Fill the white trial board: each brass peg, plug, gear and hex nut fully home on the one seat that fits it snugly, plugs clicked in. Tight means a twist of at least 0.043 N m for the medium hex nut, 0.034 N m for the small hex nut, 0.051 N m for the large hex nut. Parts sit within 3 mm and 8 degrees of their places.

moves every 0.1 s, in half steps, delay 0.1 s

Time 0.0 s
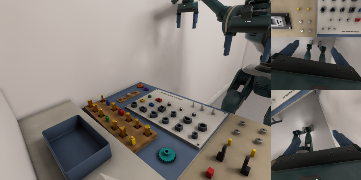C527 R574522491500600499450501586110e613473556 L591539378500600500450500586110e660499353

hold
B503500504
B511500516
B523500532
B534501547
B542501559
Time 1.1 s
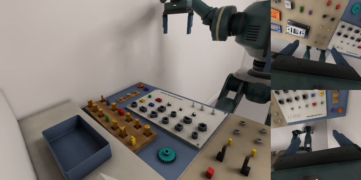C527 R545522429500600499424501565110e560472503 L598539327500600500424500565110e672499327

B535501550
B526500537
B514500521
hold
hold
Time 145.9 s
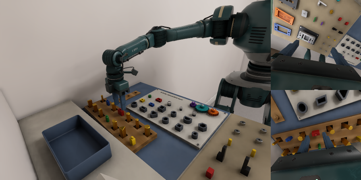C527 R476589392501600500562500422044e526527447 L605539312500600500417500556110e678499320

hold
R500512500
R499526502498500499500
R499536502
R499536502
R501528498
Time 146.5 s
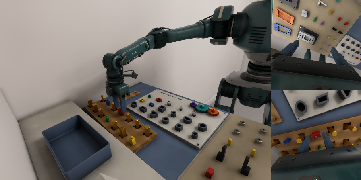C527 R476595392501600500562499421044e526529447 L605539312500600500417500556110e678499320

R501518498
R500508500
hold
hold
R500500500500500500476
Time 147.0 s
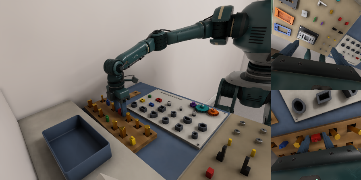C527 R476598392501600499562499422044e526530446 L605539312500600500417500556110e678499320

hold
hold
hold
hold
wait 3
R500484500
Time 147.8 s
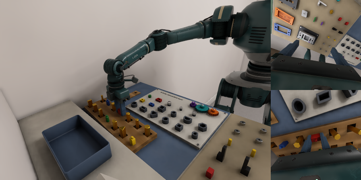C527 R476598392501600499562499422029e526530446 L605539312500600500417500555110e678499320

R500472500
R498476499
hold
hold
hold
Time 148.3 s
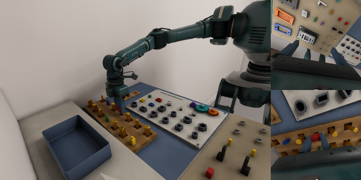C527 R476594392501600499562499422029e526529447 L605539312500600500417500555110e678499320

hold
R500476500
R502454501500496500500
R512442507500474500500
R524448515500450500500
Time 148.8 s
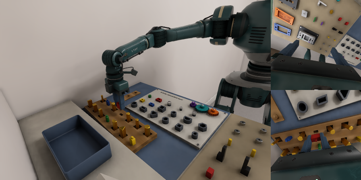C527 R477586393501600499568499426029e525526449 L605539312500600500417500555110e678499320

R536466522500428500500
R544488526500414500500
R548500527501408498500
R548502527500408497500
R547500528500408497500
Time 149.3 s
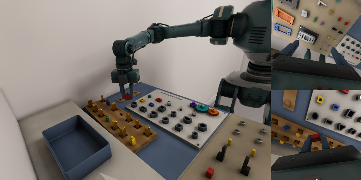C527 R488582399500600500600500493029e525524464 L605539312500600500417500556110e678499320

R547500528498406499500e506490549
R548500527498406499500
R548500527500408500500
R547500528500408500500
R547500528501406498500
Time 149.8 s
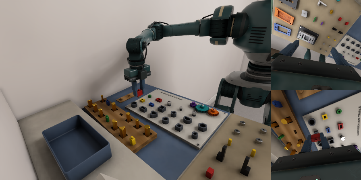C527 R500582406500600499571501571029e528522476 L605539312500600500417500555110e678499320

R547500528501406498500
R546500525501406498500
R546500525498408499500
R548500527500408497500
R547500528501406498500
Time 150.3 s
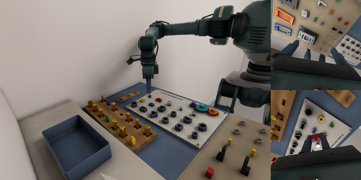C527 R513582414501600499493501600029e531522486 L605539312500600500417500555110e678499320

R545502527500408500500
R541520523500418500500
R533540520500434500500
R521550512501460498500
R509548505
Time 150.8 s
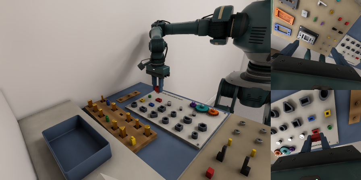C527 R522589419501600500434501575029e534522492 L605539312500600500417500555110e678499320

R501530498498498499500
R500512500
R499502502500500500500
R500500500
hold
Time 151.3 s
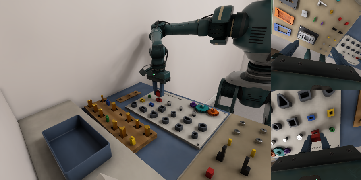C527 R522593419501600499433501574029e534522492 L605539312500600500417500556110e678499320

hold
R500502500
R500504500500500503500
R500508500
R501510498502500501500
R501510498502500501500
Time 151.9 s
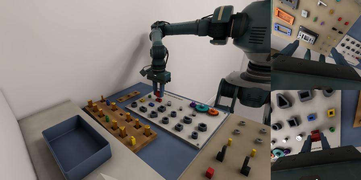C527 R522594419500600500433500574029e533523491 L605539312500600500417500555110e678499320

R500510500
R500510500
R500512500
R500516500
R499518502
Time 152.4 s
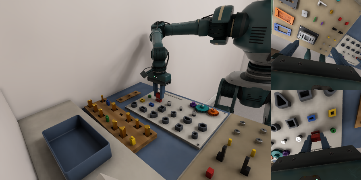C527 R523596419499600500433500574029e533523491 L605539312500600500417500556110e678499320

R499518502
R499518502
R499516502
hold
hold
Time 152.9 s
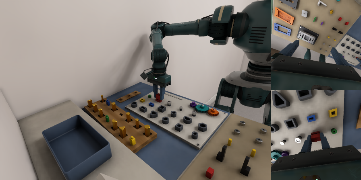C527 R523597419499600500433500574029e533523491 L605539312500600500417500555110e678499320

hold
R499506502
R500500500
R500498500
hold
R500496500
hold
hold
R500500500
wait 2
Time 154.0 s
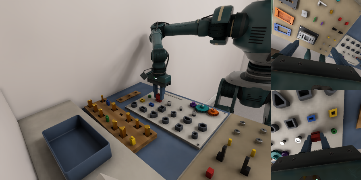C527 R523597419500600500433500574029e533523491 L605539312500600500417500556110e678499320

hold
R500500500500500500510
R500500500500500500509
hold
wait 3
R500474500
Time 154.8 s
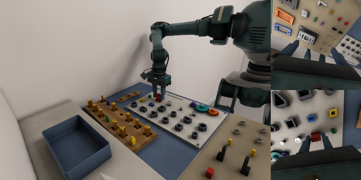C527 R523597419500600500433500574038e533523491 L605539312500600500417500556110e678499320

R497448497500500500493
R487436487500506500500
R472442471500516500500
R443466443500530500500
R420490421502542501500
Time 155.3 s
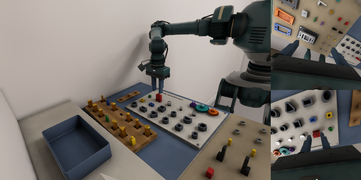C527 R518584415500600500439500579031e531523486 L605539312500600500417500555110e678499320

R409500406500548500500
R407502405500550500500
R407500405499550502500e482508381
R411502410500548503500e491500379
R425502425500540503500e499502388
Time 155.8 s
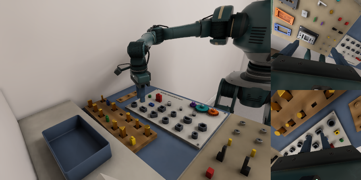C527 R495584391501600500478500598031e525526455 L605539312500600500417500556110e678499320

R445504444500528503500
R469514469497516503500
R485524490
R494522501
R500510500502500501500
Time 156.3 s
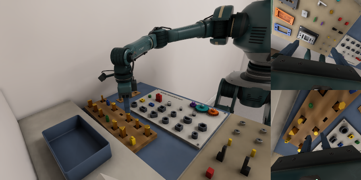C527 R485587381500600500496500600031e526528443 L605539312500600500417500556110e678499320

hold
R500500500
hold
hold
hold
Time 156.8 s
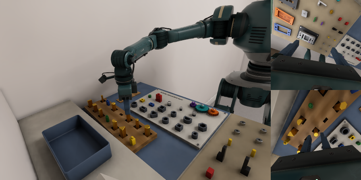C527 R485588381500600500496500600031e526528443 L605539312500600500417500555110e678499320

hold
R499520502498500499500
R499538502
R499540502
R500530500
R500516500
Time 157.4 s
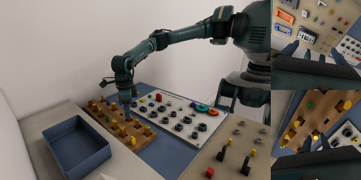C527 R485594381500600500496500600031e527531442 L605539312500600500417500556110e678499320

hold
hold
R500500500500500500478
hold
hold
